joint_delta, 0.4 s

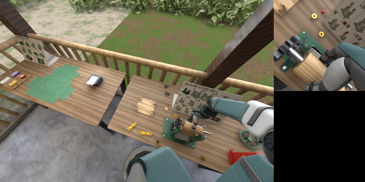R joints -37 31 112 47 -13, 356 236 960, -48 -54 -69, 43 55 -72, 48, tips 15 16 124, 21 78 125, 4 79 126. Torso joints 690. Base. Head 68 57. Camera -33 239 1628, 20 50 -84, 93 -37 0

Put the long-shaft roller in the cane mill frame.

R499529502468501485t504545484i499467491m501481494
